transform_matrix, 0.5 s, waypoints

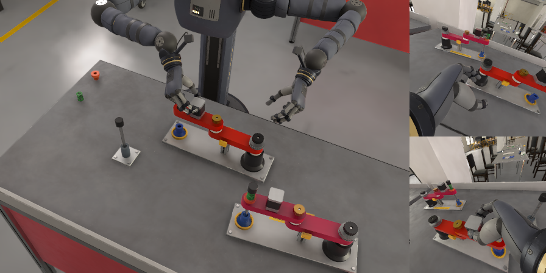R 615 151 185, 5 74 -67, 100 -4 4, 31, tips 21 23 124, 24 70 125, 7 69 125, -10 43 55, -22 42 50. L 499 384 143, 38 -66 -64, -87 -50 0, 56, tips 15 -11 124, 24 -82 126, 6 -82 125, -10 -40 66, -22 -40 59. Base. Camera 1445 437 1077, -62 -18 -77, -34 94 5
right matrix: 0.000 0.999 0.054 0.615 0.672 -0.040 0.739 0.151 0.740 0.036 -0.671 0.185; gripper: 0.031; thumb: 0.021 0.023 0.124; index: 0.024 0.070 0.125; middle: 0.007 0.069 0.125; ring: -0.010 0.043 0.055; little: -0.022 0.042 0.050
left matrix: 0.320 -0.866 0.384 0.499 -0.557 -0.500 -0.663 0.384 0.766 -0.001 -0.642 0.143; gripper: 0.056; thumb: 0.015 -0.011 0.124; index: 0.024 -0.082 0.126; middle: 0.006 -0.082 0.125; ring: -0.010 -0.040 0.066; little: -0.022 -0.040 0.059
base: 0.000 0.000 0.000

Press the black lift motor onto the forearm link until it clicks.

right matrix: 0.024 0.999 0.038 0.616 0.689 -0.044 0.724 0.152 0.725 0.009 -0.689 0.173; gripper: 0.016; thumb: 0.020 0.064 0.107; index: 0.021 0.048 0.118; middle: 0.005 0.047 0.116; ring: -0.010 0.044 0.055
left matrix: 0.323 -0.866 0.382 0.502 -0.556 -0.500 -0.664 0.385 0.766 0.002 -0.643 0.141; thumb: 0.016 -0.011 0.124
